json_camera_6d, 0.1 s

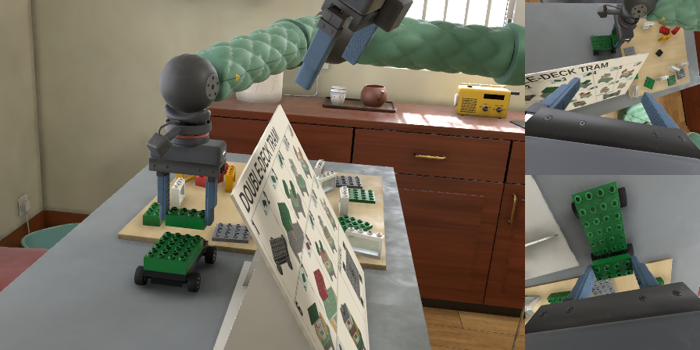R -120 62 982, -5 95 30, -98 -10 15, 63. L 83 -134 744, -37 70 62, 55 -37 75, 110. Base. Camera 440, 5 -95 -30
{"right": {"position": [-0.120, 0.062, 0.982], "rotation": [-0.175, 0.289, -0.941, -0.983, -0.102, 0.151], "gripper": 0.063}, "left": {"position": [0.083, -0.134, 0.744], "rotation": [-0.753, -0.612, 0.244, 0.547, -0.374, 0.749], "gripper": 0.110}, "base": [0.000, 0.000, 0.000]}

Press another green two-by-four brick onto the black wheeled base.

{"right": {"position": [-0.121, 0.073, 0.985], "rotation": [-0.176, 0.288, -0.941, -0.983, -0.104, 0.152], "gripper": 0.051}, "left": {"position": [0.083, -0.134, 0.744], "rotation": [-0.753, -0.611, 0.244, 0.547, -0.374, 0.749], "gripper": 0.110}, "base": [0.000, 0.000, 0.000]}
